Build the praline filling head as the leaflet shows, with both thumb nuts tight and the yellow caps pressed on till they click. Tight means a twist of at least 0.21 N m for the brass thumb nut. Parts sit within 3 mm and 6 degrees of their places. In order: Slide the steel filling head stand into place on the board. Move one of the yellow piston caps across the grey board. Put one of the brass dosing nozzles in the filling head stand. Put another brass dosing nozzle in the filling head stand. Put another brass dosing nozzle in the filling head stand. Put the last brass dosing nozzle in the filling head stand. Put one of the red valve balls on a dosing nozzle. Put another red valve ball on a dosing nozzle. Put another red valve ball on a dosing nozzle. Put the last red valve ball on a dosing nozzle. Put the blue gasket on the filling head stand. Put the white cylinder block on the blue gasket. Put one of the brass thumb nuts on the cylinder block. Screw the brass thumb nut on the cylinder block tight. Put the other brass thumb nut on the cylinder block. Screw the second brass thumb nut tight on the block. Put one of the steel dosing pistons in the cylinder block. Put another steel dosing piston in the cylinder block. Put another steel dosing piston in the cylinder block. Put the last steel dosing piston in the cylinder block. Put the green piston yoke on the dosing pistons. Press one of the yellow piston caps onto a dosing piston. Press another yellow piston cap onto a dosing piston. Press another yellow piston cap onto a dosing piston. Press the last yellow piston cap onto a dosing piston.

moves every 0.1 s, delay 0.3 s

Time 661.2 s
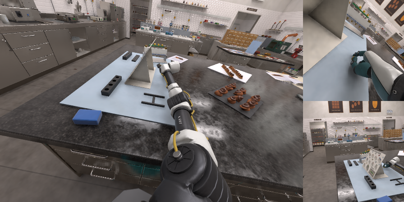C539 R546601455497597523509478597000t533578595i529610622m506540564r490537559l478537555e546575341 E442534

R500496487495500500500
hold
hold
R500498496
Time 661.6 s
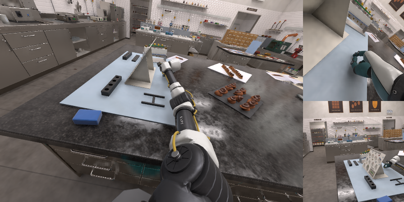C539 R545600451496599515509485599000t533578595i529610622m506540564r490537559l478537555e550574340 E442534

hold
hold
R503498497
R505498498501500500500
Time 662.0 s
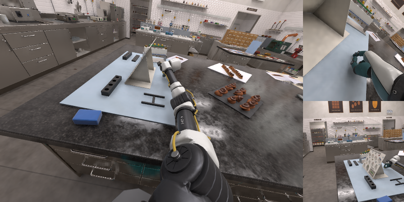C539 R545600450496599514509486599000t533578595i529610622m506540564r490537559l478537555e550574340 E442534

R505497497
R504497495499500501500
R502496491497500501500
R499496488495500501500
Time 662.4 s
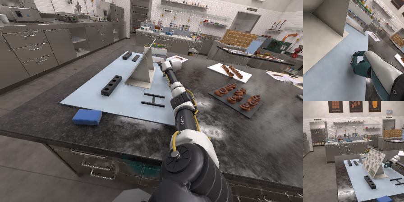C539 R547600451497599515509486599000t533578595i529610622m506540564r490537559l478537555e551574340 E442534

R499495486495500500500
R499494486495500501500
R500494486494500500500
R499495486494500501500
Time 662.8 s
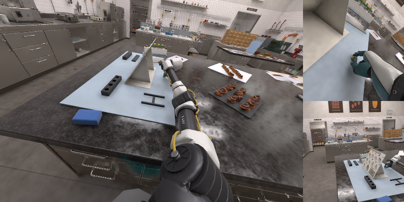C539 R547599448495599510509491599000t533578595i529610622m506540564r490537559l478537555e552573340 E442534

R498495486494500501500
R500495486494500500500
R500496490
hold
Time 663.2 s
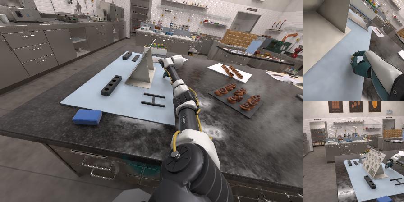C539 R546598443495600501509499600000t533578595i529610622m506540564r490537559l478537555e553571340 E442534

hold
hold
hold
hold
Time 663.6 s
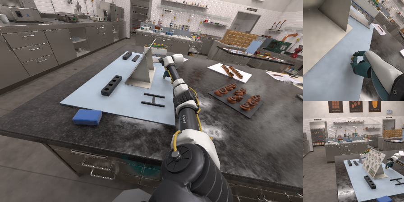C539 R546597441495600498509503600000t533578595i529610622m506540564r490537559l478537555e553571340 E442534

R501498495
hold
hold
R500498496
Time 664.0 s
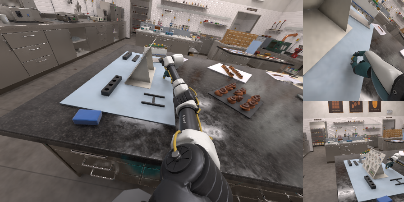C539 R546597441495600498509503600000t533578595i529610622m506540564r490537559l478537555e553571340 E442534

hold
hold
R502498496499500501500
R502498494498500501500
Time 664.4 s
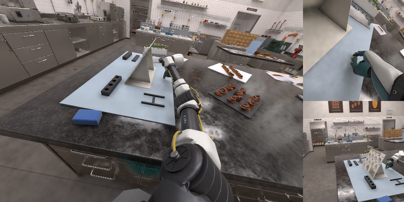C539 R546597441495600498509503600000t533578595i529610622m506540564r490537559l478537555e555570340 E442534

R501497491497500501500
R501496489496500500500
R501495488495500500500
R499495487494500500500
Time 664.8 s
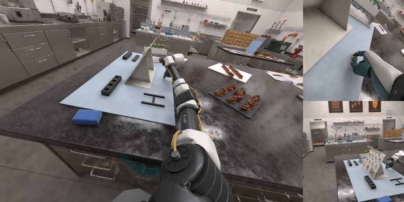C539 R546597440494600495509505599000t533578595i529610622m506540564r490537559l478537555e554570340 E442534

R499495487495500500500
R499496487495499501500
R500496488495500501500
R500495489495500501500
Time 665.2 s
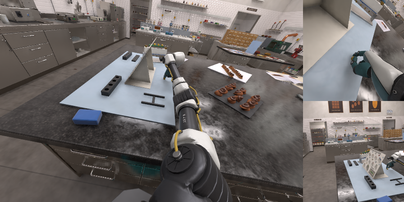C539 R546596436494599488509513599000t533578595i529610622m506540564r490537559l478537555e552570340 E442534

R500494493
R501491497501500499500
R501486501504500499500
R501482504507500499500
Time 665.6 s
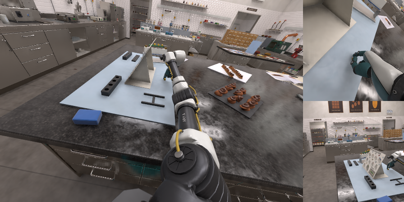C539 R546594433493598482508519598000t533578595i529610622m506540564r490537559l478537555e550569341 E442534

R498484510508500498500
R496488515509500497500
R491490518509500496500
R492491517508500495500
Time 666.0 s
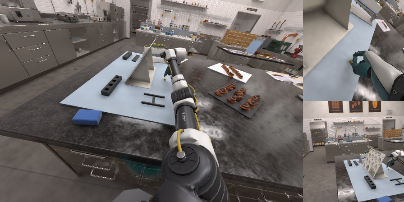C539 R546589437495599490509511599000t533578595i529610622m506540564r490537559l478537555e548568342 E442534

R494493509
R498496501503499498500
hold
R502499497501500500500
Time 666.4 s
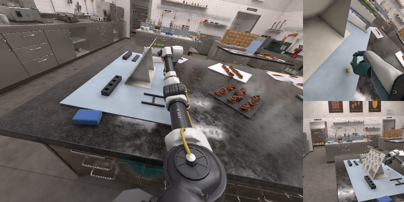C539 R543586444499600499509501600000t533578595i529610622m506540564r490537559l478537555e536563344 E442534

hold
hold
hold
hold
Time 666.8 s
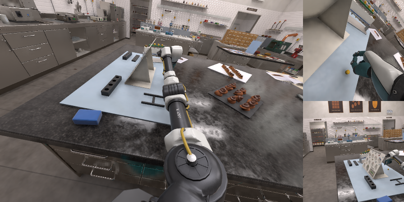C539 R544586445500600500509500600000t533578595i529610622m506540564r490537559l478537555e536564344 E442534

hold
Rt500493508i499499500m500499505
Rt497473523i497498501m500499522r500501501
Rt490439531i496497502m500526552r500501503l501501501
Rt487426520i496497502m500560553r500502506l501500502
Rt486441505m501558533l501500502
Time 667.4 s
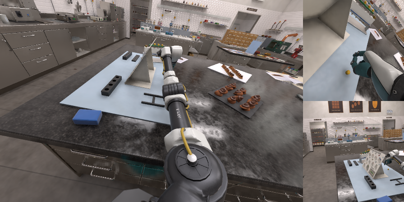C539 R543586445500600500509500600000t533574600i529609622m506539567r491537559l478537555e536564344 E442534

Rt491466496l500501504
Rm501517500
Rt498494498r500501501
Rt499502500i500497501m500497500
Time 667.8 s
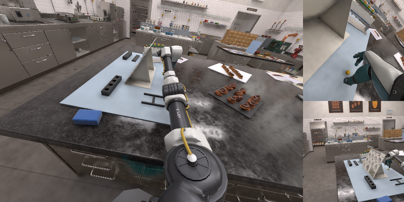C539 R544586445500600500509500600088t518497625i524606624m506594625r491539564l479537557e536564344 E442534

Rt500517501i500484501m500488500
R501500497500501500500m500488500
R501501497t500514500i500488500m500488500
R501502497500501500500t500513500i500488500m500488500
